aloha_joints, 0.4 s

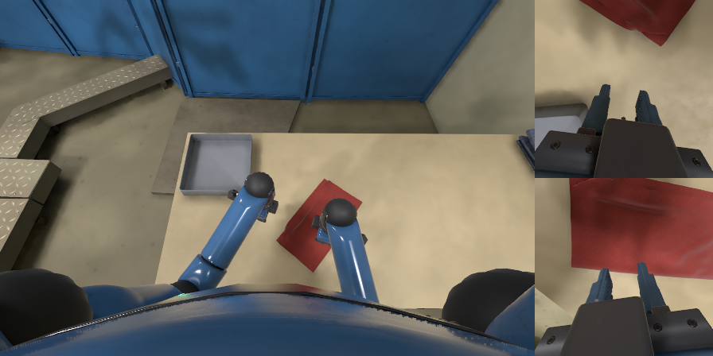R joints -10 -18 123 -2 -100 -60, 336 -179 906, 9 -2 -100, 93 -35 9, 36. L joints -32 2 103 0 -100 -78, 409 10 905, 7 -4 -100, -93 35 -8, 37. Torso joints 776. Base. Head 0 60. Camera 97 0 1685, 50 0 -87, 0 -100 0
[-0.560, 0.042, 1.796, -0.001, -1.753, -1.369, 0.40, -0.173, -0.311, 2.140, -0.035, -1.747, -1.052, 0.39, 0.776, 0.000, 0.000, 0.000, 0.000, 1.049]

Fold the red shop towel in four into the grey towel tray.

[-0.690, 0.017, 1.762, 0.015, -1.695, -1.464, 0.40, -0.305, -0.453, 2.171, -0.051, -1.655, -0.684, 0.39, 0.776, 0.000, 0.000, 0.000, -0.002, 1.049]
